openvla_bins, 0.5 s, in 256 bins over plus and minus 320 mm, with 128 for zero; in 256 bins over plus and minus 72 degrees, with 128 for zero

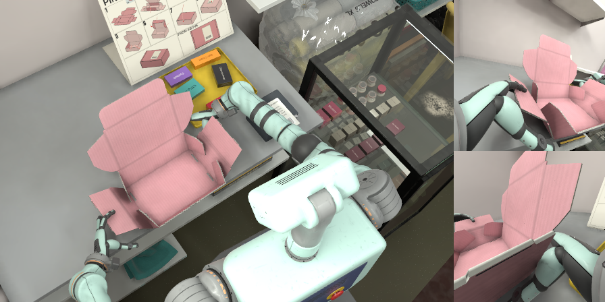R -107 -30 1663, -30 95 11, -95 -31 5, 81, tips 11 -25 94, 18 103 95, 4 104 97. L -275 211 1470, 65 -24 72, 61 73 -30, 81, tips 13 15 99, 18 -97 98, 3 -99 98. Base. Camera 2340, 7 -48 -87

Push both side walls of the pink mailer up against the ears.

128 127 128 129 128 128 255 128 128 128 128 128 128 128 128 128 124 131 128 126 131 126 255 128 124 129 128 131 130 128 130 129 128 128 128
